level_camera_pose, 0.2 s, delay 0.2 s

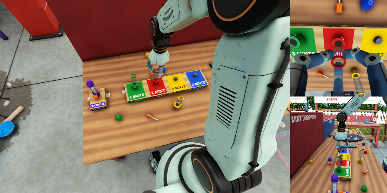R 63 543 439, 0 100 -1, 96 -1 -27, 19, tips 0 -18 145, 16 8 145, -16 9 145. Base. Head -14 62. Camera 685, 0 88 47, 100 0 0
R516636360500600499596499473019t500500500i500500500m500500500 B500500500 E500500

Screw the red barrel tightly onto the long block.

R516636360500600500554500416016t500499500i501500500m499501500 E501500
